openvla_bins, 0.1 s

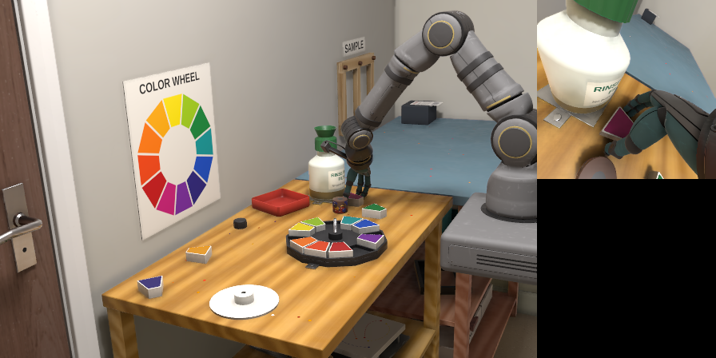R 220 46 1655, -23 92 31, 59 -12 80, 59, tips 13 3 105, 18 75 105, 4 75 105. Base. Camera 552, -6 -96 -29

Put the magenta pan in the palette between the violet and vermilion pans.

128 128 128 128 128 128 157 128 129 128 128 127 128 128 127 128 128 128 128
